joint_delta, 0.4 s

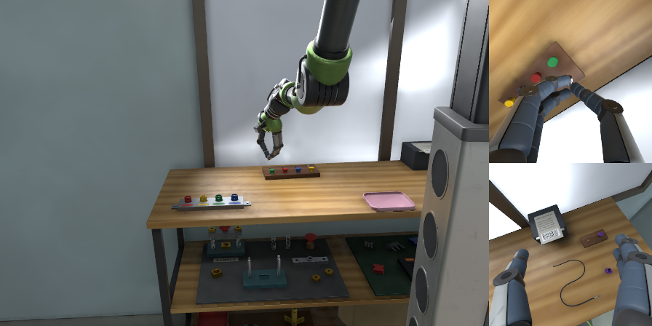R joints 2 -3 106 43 -64 70, 606 -174 203, 71 -6 -71, -9 -100 0, 126, tips 0 -75 146, 12 74 147, -12 74 147. L joints 17 23 60 -33 -52 -125, 630 443 73, 6 3 -100, 52 85 6, 0, tips 0 8 145, 12 -9 147, -12 -6 147. Torso joints 736. Base. Camera -615 285 494, 92 18 -34, 18 -98 -3

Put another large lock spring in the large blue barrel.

R500501498500500500500 L557271795457610514500t500498499i500502499m500500500 B500500500
